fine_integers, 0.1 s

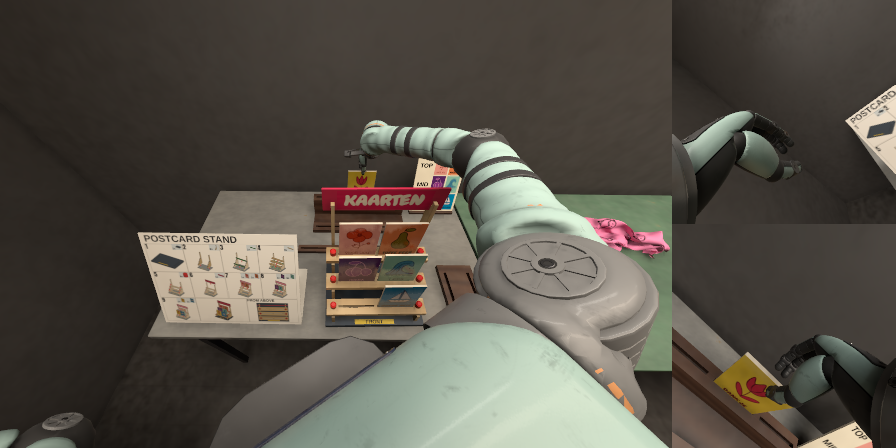R 606 -466 232, 0 0 -100, 86 -51 0, 22, tips 12 22 105, 19 57 105, 5 56 106. L 403 423 441, 49 -14 -86, -83 23 -51, 20, tips 12 -23 105, 20 -56 106, 5 -56 106. Base. Head -30 50. Camera 63 -39 739, 55 -32 -77, -50 -87 0
60573,-46601,23203,27294,15545,51,2187,1227,2214,10457,1890,5712,10530,467,5610,10574,40311,42311,44120,-16681,21988,-5956,2004,1241,-2313,10479,1980,-5585,10587,543,-5569,10567,0,0,0,-5219,8713

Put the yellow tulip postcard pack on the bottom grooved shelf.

60696,-46528,20896,27242,15622,62,1362,1301,2674,10356,1977,5585,10477,538,5407,10423,40346,42272,44121,-16684,21991,-5964,1988,1225,-2312,10478,1954,-5636,10608,541,-5573,10564,11,9,5,-5217,8713
